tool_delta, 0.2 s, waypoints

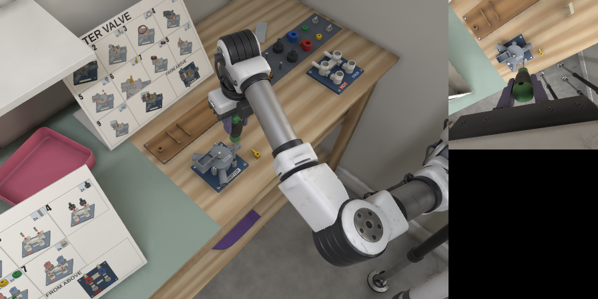R 24 710 532, 0 100 2, 87 -1 50, 31. Base. Camera 931, 0 84 55, 100 0 0

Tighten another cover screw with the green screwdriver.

R502497504498501610490 B500500500
